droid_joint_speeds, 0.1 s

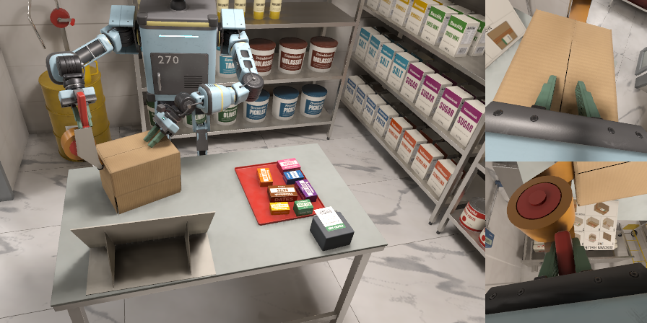R joints 78 45 -45 85 -115 76 0, 635 -312 375, 61 24 -75, -45 89 -8, 22. L joints 79 14 -81 85 62 -42 10, 532 -116 229, 36 -69 -63, -89 -46 -1, 34. Torso joints 509. Base. Camera 1806 57 1124, -78 12 -61, 11 99 6

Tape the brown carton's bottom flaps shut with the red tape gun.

[0.18, -0.04, 0.02, -0.06, 0.05, 0.16, -0.01, 1.00, 0.00, 0.00, 0.00, 0.00, 0.00, 0.00, 0.00, 0.69, 0.000, 0.000, 0.000, 0.00]
